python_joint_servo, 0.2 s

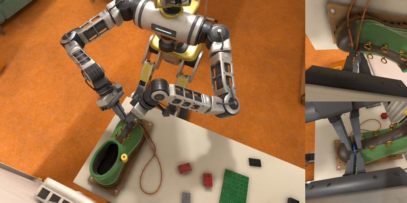R joints 70 34 -65 102 82 -64 -36, 488 -2 109, 23 63 -74, 95 2 31, 5. L joints 69 30 -58 105 -109 85 -28, 485 35 121, 29 -42 -86, 95 1 31, 15. Torso joints 236. Base. Camera 793 255 862, -48 -20 -85, -43 90 3
right.servo_j([1.221, 0.585, -1.136, 1.774, 1.427, -1.120, -0.627])
right.gripper.move(0.005)
left.servo_j([1.211, 0.523, -1.008, 1.826, -1.899, 1.476, -0.489])
left.gripper.move(0.015)
torso.move(0.236)
base.move(0.000, 0.000, 0.000)

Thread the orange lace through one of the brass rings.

right.servo_j([1.206, 0.620, -1.124, 1.778, 1.448, -1.117, -0.663])
right.gripper.move(0.000)
left.servo_j([1.219, 0.531, -0.999, 1.837, -1.887, 1.488, -0.484])
